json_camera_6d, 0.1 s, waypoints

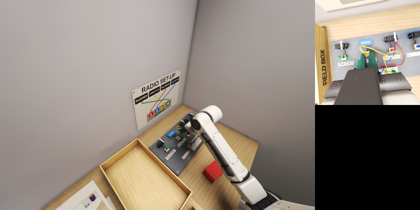R 146 145 690, -36 44 82, 68 -48 56, 12. Base. Head -45 38. Camera 654, 0 -79 -61
{"arm": {"position": [0.146, 0.145, 0.690], "rotation": [-0.638, -0.759, 0.132, 0.681, -0.476, 0.556], "gripper": 0.012}, "base": [0.000, 0.000, 0.000], "head": [-0.778, 0.661]}

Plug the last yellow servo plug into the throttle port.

{"arm": {"position": [0.142, 0.178, 0.713], "rotation": [-0.615, -0.777, 0.136, 0.694, -0.451, 0.561], "gripper": 0.000}, "base": [0.000, 0.000, 0.000], "head": [-0.776, 0.662]}
